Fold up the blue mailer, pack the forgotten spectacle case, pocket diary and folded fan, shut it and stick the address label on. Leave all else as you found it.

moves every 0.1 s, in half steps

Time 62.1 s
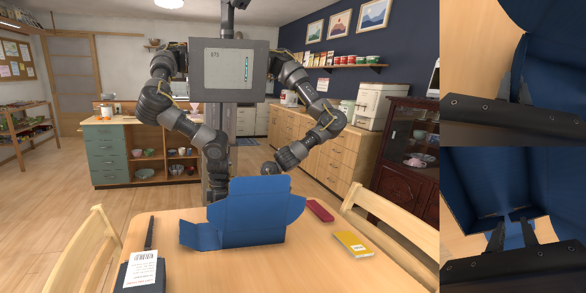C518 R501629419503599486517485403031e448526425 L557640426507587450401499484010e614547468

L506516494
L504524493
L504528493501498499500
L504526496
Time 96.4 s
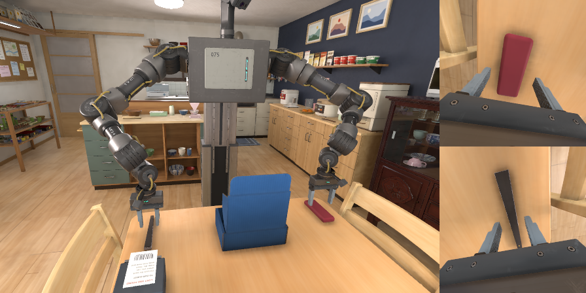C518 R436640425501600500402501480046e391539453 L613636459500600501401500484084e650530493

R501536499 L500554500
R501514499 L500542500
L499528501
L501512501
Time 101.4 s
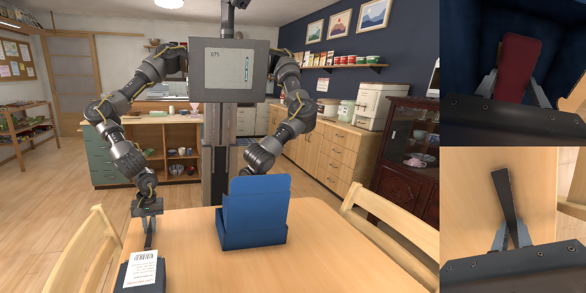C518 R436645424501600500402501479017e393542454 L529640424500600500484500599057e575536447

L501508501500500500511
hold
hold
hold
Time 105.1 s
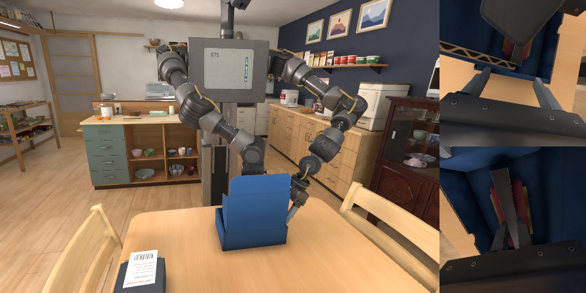C518 R530635425500600500515500401017e481531436 L559627429456590493485500599084e630533467

R499512499500500500513
hold
hold
hold
R500502494
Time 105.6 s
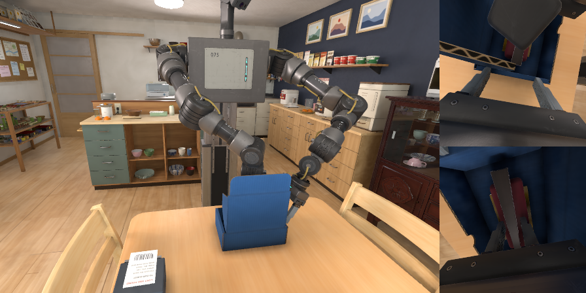C518 R530635425500600500516500401030e481532436 L559627429456590493485500599084e630533467

hold
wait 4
R503504494
R501504493
hold
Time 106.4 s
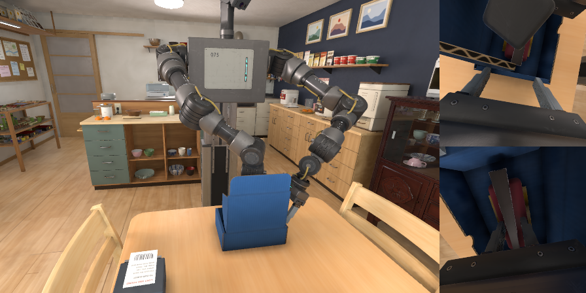C518 R530636425500600500516500401030e481532437 L559627429456590493485500599084e630533467

hold
hold
R500460497
R501418496
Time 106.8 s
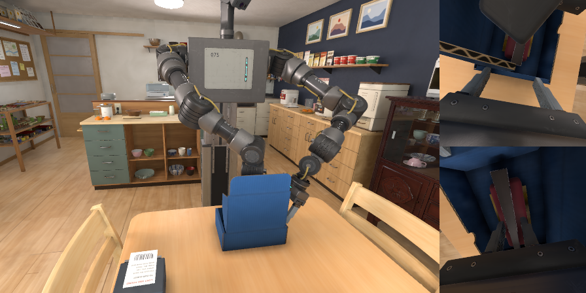C518 R530631425500600500516500401030e480531436 L559627429456590493485500599084e630533467

R503388489
R503388489501500499510
R504388484503500489500
R504388482506500477500
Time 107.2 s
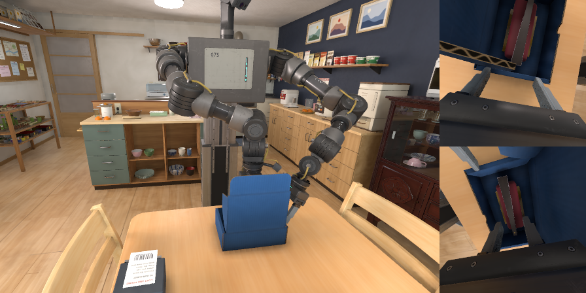C518 R530609423505600500516499401040e473519427 L559627429456590493485500599084e630533467

R502390479507500468500e404446457
R502390479509498463500
R503390477507500462500
R506390475509500463500
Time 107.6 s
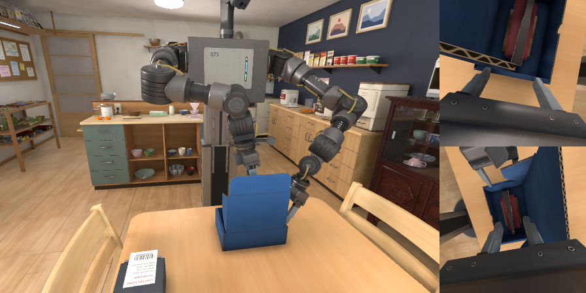C518 R530588419528596504516499401040e454510420 L559627429456590493485500599084e629533467

R507392468509500463500
R509400455507500465500
R512430432506500472500
R516460414504500482500
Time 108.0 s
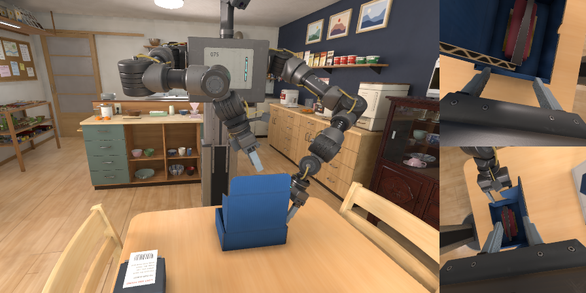C518 R531570410547588508516500401040e440505418 L559627429457590493485500599084e629533467

R514484432
R509496466501500496500
hold
hold
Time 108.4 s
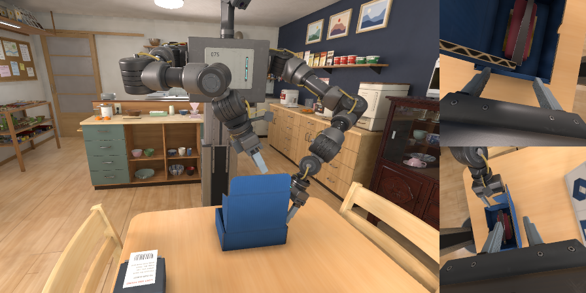C518 R533569404550586508516500401040e441504418 L559627429456590493485500599084e629533467

R500504497500500500500
hold
hold
R504506496
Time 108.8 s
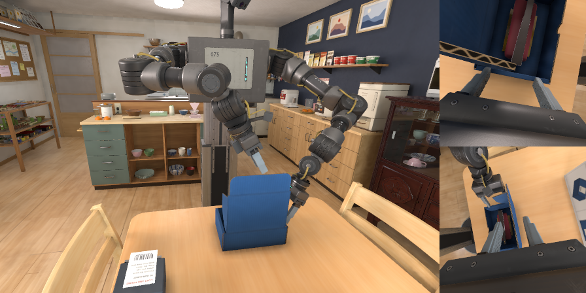C518 R533569404550586508516500401040e441504418 L559627429456590493485500599084e629533467

hold
hold
hold
R501538493e504512501
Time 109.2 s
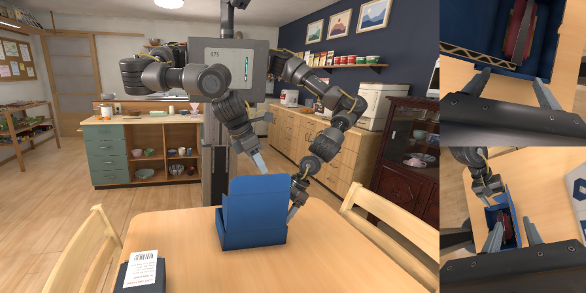C518 R533570404550586508516500401040e442504418 L559627429456590493485500599084e629533467

R501568493500500500460
R500562494
hold
R501506496
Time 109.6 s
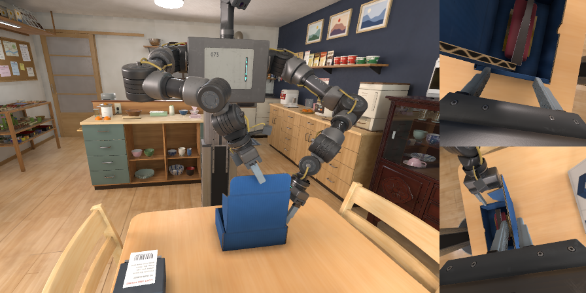C518 R533579404550586508516500401011e442508419 L559627429456590493485500599084e630533467

hold
hold
R501504496499500501500
R501504501484500499500
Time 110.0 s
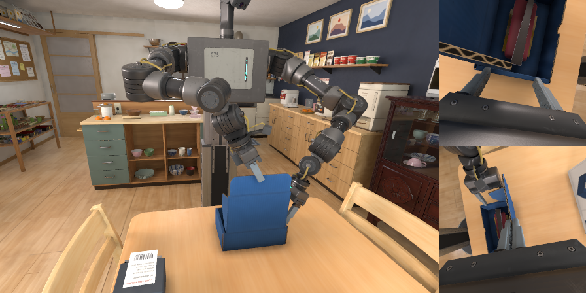C518 R533579404550586507516499401002e442508419 L559627429456590493485500599084e630533467

R500504508469500497500
R499506516459500493500
R498506518456500493500
R499508516456500493500
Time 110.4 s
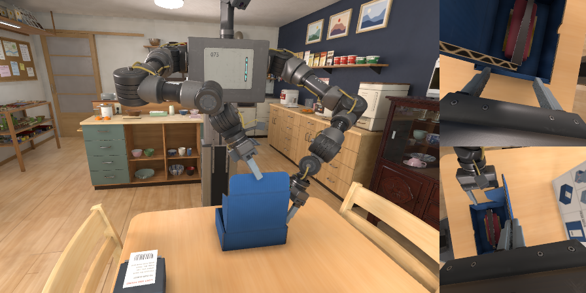C518 R532579408553583485516473405002e435512420 L559627429456590493485500599084e629533467

R500510514456500493500
R501512513456500493500
R501514513455500491500
R501516513455500491500e472554525
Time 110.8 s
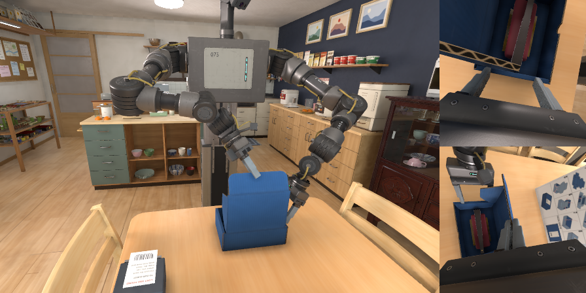C518 R532580412557573462514447417002e430519423 L559627429456590493485500599084e629533467

R503516511455500491500
R503516511459500493500
R504516510463500494500e476578544
R504518507466500494500e483584551
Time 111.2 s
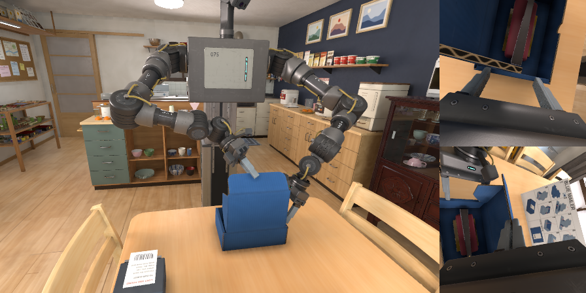C518 R531582415560558445511426434002e425530429 L559627429457590493485500599084e629533467

R503518506466500494500e497590557
R501520504466500494500e510594564
R501522504463500494500e518594569
R503522503462500493500
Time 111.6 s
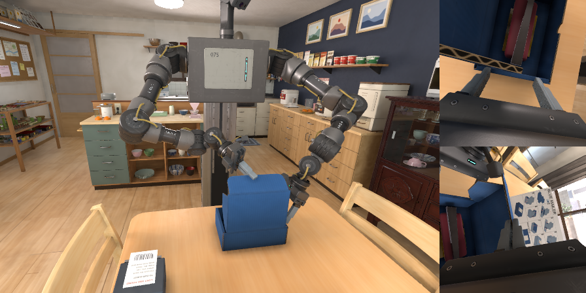C518 R531585417562541433508412453002e425548441 L559627429457590493485500599084e630533467

R501518501473502496500
R504510496490502499540
R506502492510500501540
R507496490524500504540
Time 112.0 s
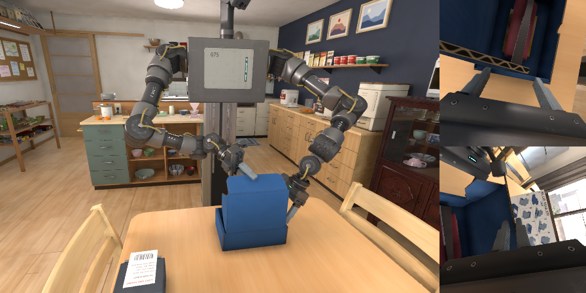C518 R531585417562537431507410457020e427553446 L559627428457590493485500599084e629533467

R507492487534500506537
R504490487538500507500e480426443
R503488486538500507500e482424445
R501488487537500506500e490436456
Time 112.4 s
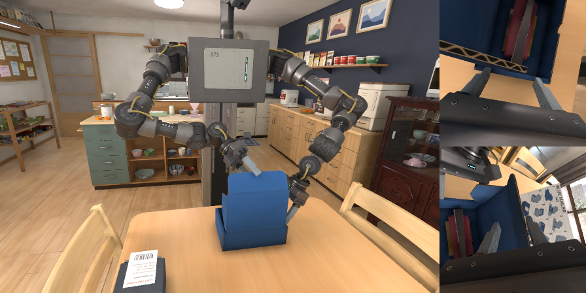C518 R532583415560554442510422438050e424541436 L559627428456590493485500599084e630533467

R499476490535500507528e504434456
R499450499532498507500e524410442
R500426494530498507500e538400439
R503424475528500506500e538404448
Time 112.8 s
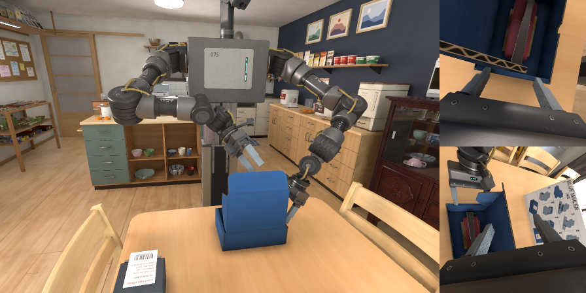C518 R532572415559566454512436424078e426527427 L559627428456590493485500599084e630533467

R504434453528502506500e534416461
R509462441523500506500
R510486436518500504500
R512502435516500504500
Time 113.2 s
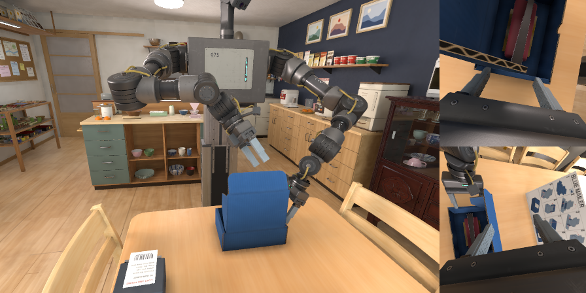C518 R533566404557574463513448416078e431515422 L559627428456590493485500599084e630533467

R512510438514500503500
R509534452514500503500
R506550469513500501500
R503540486510500501500
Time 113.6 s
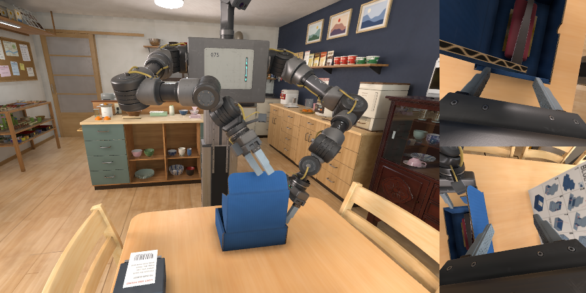C518 R534571397555578470514456411078e434515421 L559627428456590493485500599084e630533467

R501518493
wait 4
R500502494
hold
R500502494
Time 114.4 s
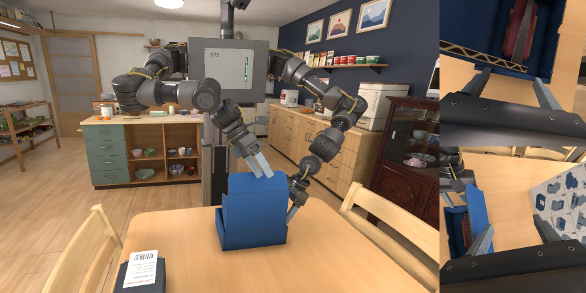C518 R534572396555578471514457411078e434516422 L559627428456590493485500599084e630533467

hold
hold
R497512520503500500500
R493520547
R490526564506500500500
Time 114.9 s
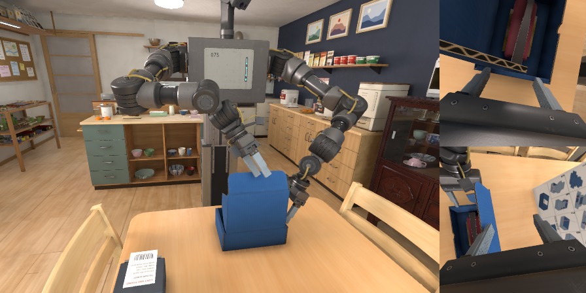C518 R533574402555578472514457411078e433518422 L559627428456590493485500599084e630533467

R490528566e489518508
R488536571504500501500
R488546576
R490558575
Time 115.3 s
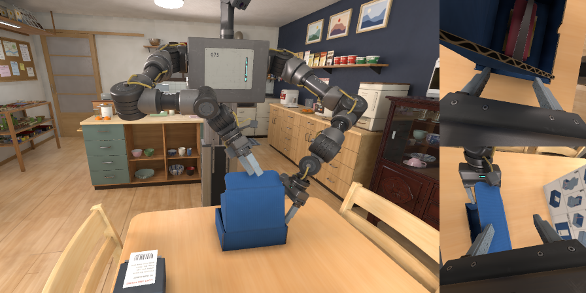C518 R531580417555579473514459410078e430523424 L559627428456590493485500599084e630533467

R490568569497498500500
R493578561492498500500
R493584549487500499496
R496590538486500497500e470582561
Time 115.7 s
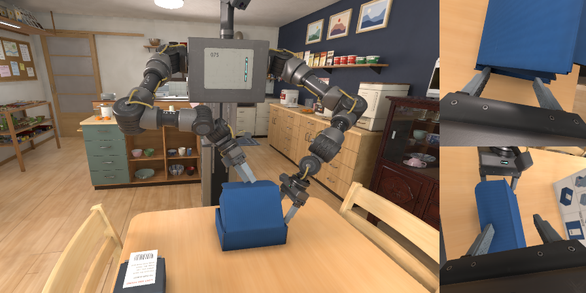C518 R529594429556577469515454412078e427536432 L559627428457590493485500599084e630533467

R497590525484500496488e470574561
R499586513483500497500e479564555
R499578504484502499493e490552547
R499564496489502500500
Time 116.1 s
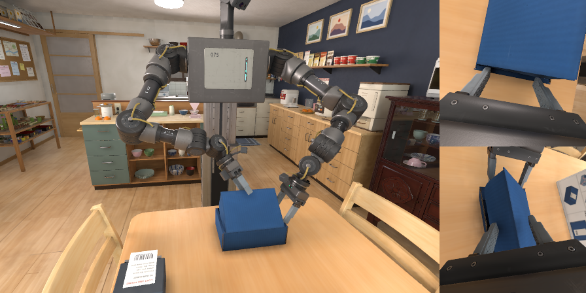C518 R528610433557573463514446417060e423548442 L559627428457590493485500599084e630533467

R499552493
R499540493
R499534496497502500491
R499534499501502501500
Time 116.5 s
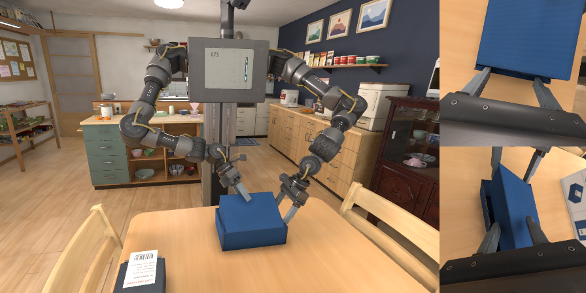C518 R528617434558572462513445417051e423552446 L559627428456590493485500599084e629533467

R497536503506500503516
R497534508511500503500
R496532516514500503513
R500532517511500503500
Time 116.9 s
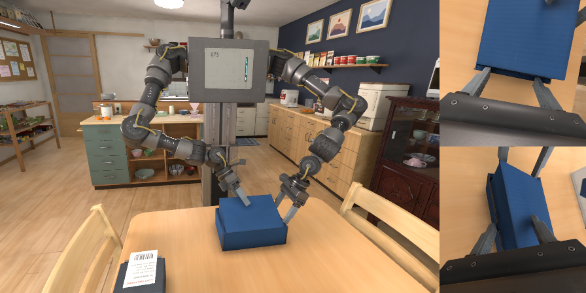C518 R527622437557576467514452414068e424554448 L559627428456590493485500599084e630533467

R499538516
R500540508e510512510
R500538503e508510509
R501530499e508508506
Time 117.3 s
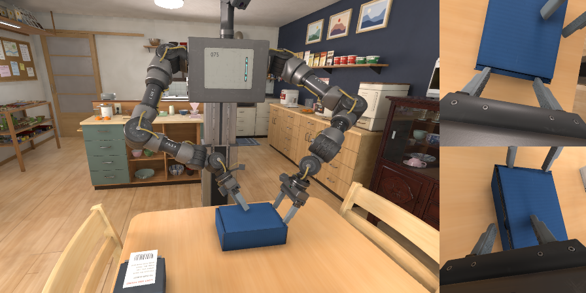C518 R527629439556576468514453413067e425556450 L559627428456590493485500599084e629533467

R501524499e506506506
R500514497
hold
R500506497
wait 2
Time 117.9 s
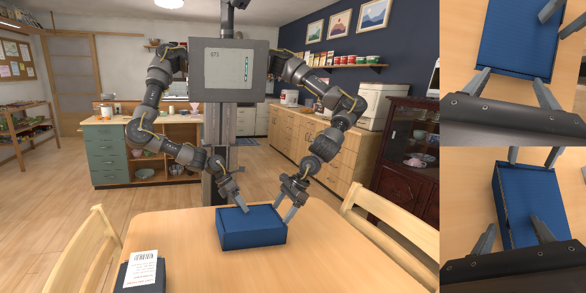C518 R527631439556576467514452413067e426557450 L559627428456590493485500599084e629533467

R476472493496504501500
R451442484486508503500
R428434464475512503500
R418454452467514504460
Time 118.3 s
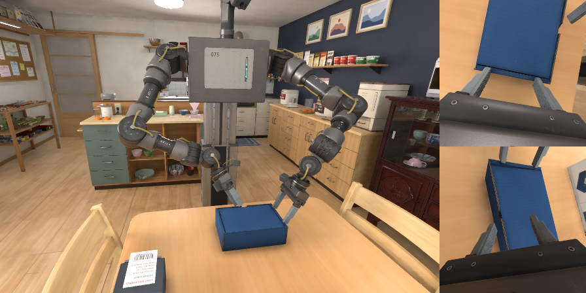C518 R519622437554573459511445417066e418555450 L559627428456590493485500599084e629533467

R410472440463516505460e453496518
R408482436460518505460e463504522
R407486432460518505500e472510528
R407488432459520507500e476516535
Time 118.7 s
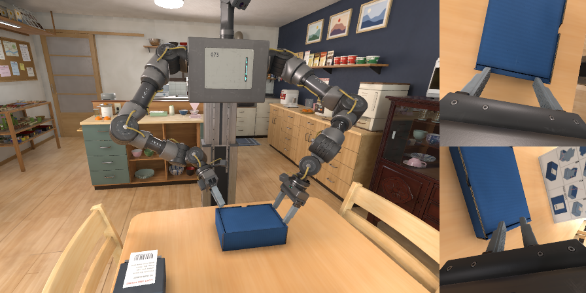C518 R502618426546562437506427432024e409554454 L559627428456590493485500599084e630533467

R407486432458518505500e479516535
R408488433458518505500e483516534
R407488434459518504500
R407490434459520504500e480524548
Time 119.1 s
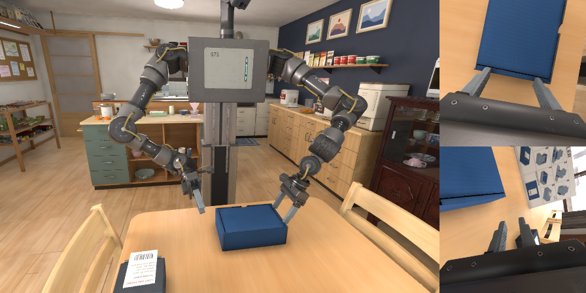C518 R484615414536544418502412453024e405557460 L559627428456590493485500599084e629533467

R403498439459520504500e477534568
R401508446460518505500e484540581
R398520454459518507500e498544586
R400530461462518507500e515546581
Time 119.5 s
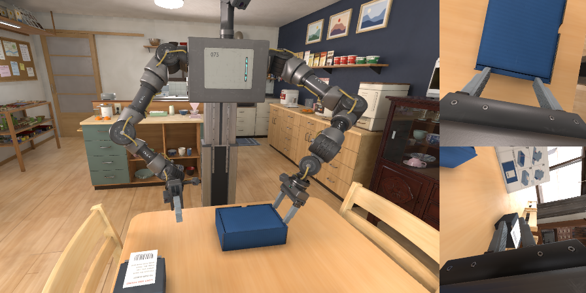C518 R466615404524521405501402478024e402563474 L559627428457590493485500599084e630533467

R398544463473514504500e518536558
R403550456486508503500e515518527
R425550433494502500500e527510496
R451544416e544510476
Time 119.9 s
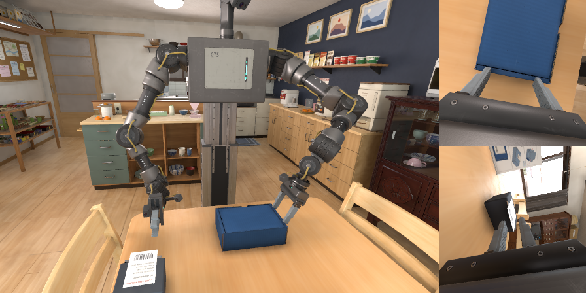C518 R447624396519509402502400491024e406568481 L559627428457590493485500599084e629533467

R478528435
R492514469
hold
hold
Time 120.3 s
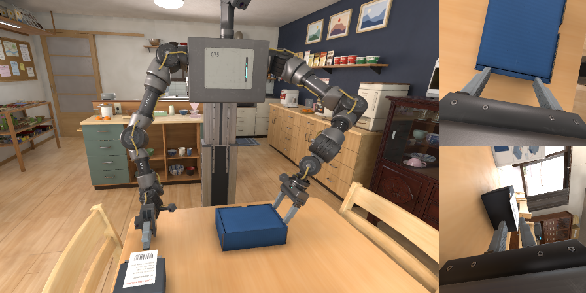C518 R444627388519509402501400492024e411569478 L559627428456590493485500599084e629533467

hold
R506502480
R510502462
R513502451
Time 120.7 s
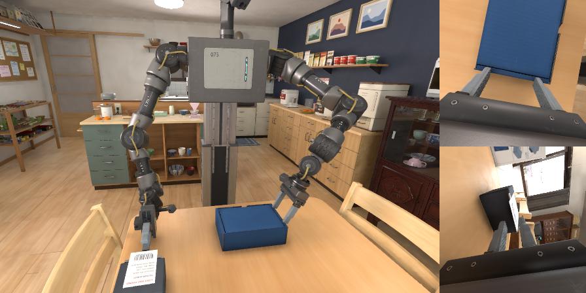C518 R445627385518509402501400491024e412569476 L559627428457590493485500599084e629533467

R512502455
R507502470
R503502486
hold
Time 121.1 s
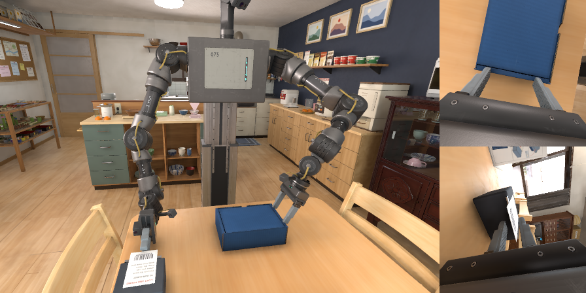C518 R446627379518509402501400491024e416569474 L559627428456590493485500599084e630533467

R500502497501500501476
hold
R501502496
hold
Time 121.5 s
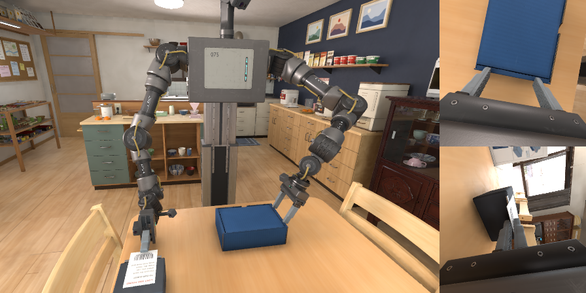C518 R446627379518509402502400491001e416569473 L559627428456590493485500599084e629533467

hold
hold
R501506501
R497502520
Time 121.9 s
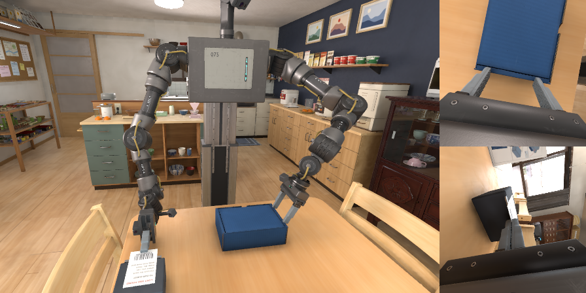C518 R446626379518509402502400492000e416569473 L559627428456590493485500599084e629533467

R494494542
R490486564
R488476559
R490474555
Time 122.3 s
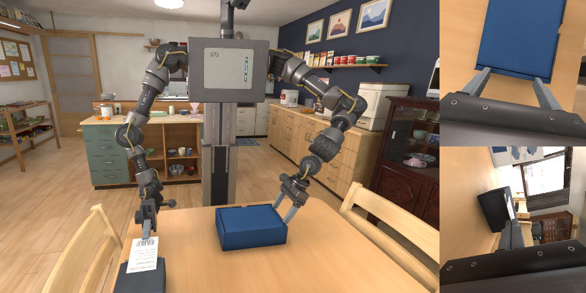C518 R444623391518510402502400491000e406567478 L559627428457590493485500599084e629533467

R491470551
R491466548e453480515
R491464548
R491464548e459484527
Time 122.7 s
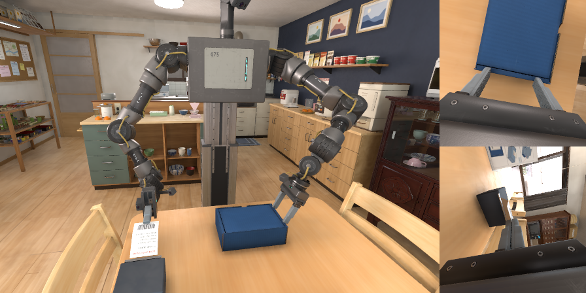C518 R442616401518510402502400490000e396563482 L559627428456590493485500599084e629533467

R491466545e462490541
R497478528e474496534
R500490508
hold
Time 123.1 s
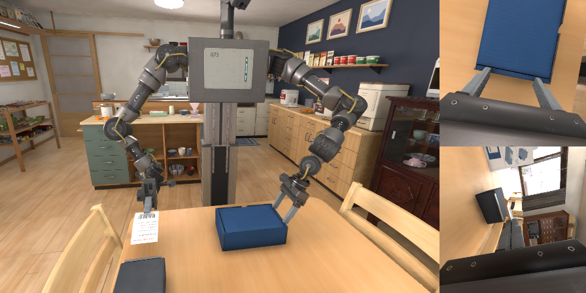C518 R441612406518510402502400491000e390561487 L559627428457590493485500599084e629533467

hold
hold
R542500509504500501500
R583496522510502501500e531526517
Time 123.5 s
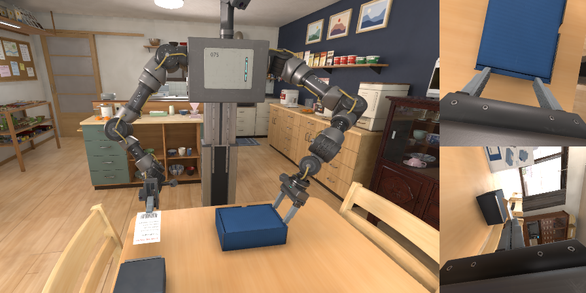C518 R446612407518511402502401489000e391562487 L559627428457590493485500599084e630533467

R612494530513502501500
R612492530513502501500
R610494529513500501500e561538519
R609496527513500501500e569540527
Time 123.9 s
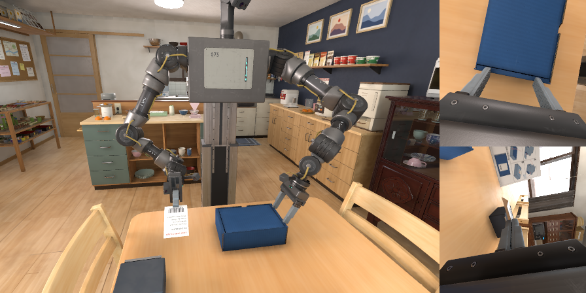C518 R467610414517519403503402481000e401569491 L559627428456590493485500599084e629533467

R612496530514502503500e578542530
R612494530514502503500e587542540
R610494529514502503500e593538537
R610494529513500501500e600534544
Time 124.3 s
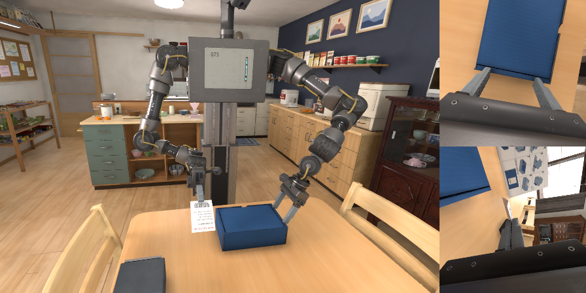C518 R488609420515528405505404472000e417577498 L559627428456590493485500599084e629533467

R610494529513500501500e606530544
R610494529513500501500e610522543
R612494530e616516549
R610498529e614508544
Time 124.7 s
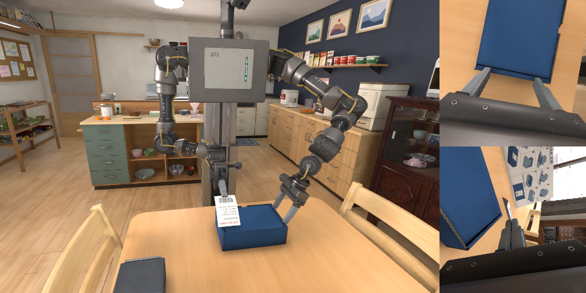C518 R509607426515534407505406466000e438581506 L559627428456590493485500599084e629533467

R603514527e606500536
R588530523e590494520
R555538516e557494512
R524538510e525498506
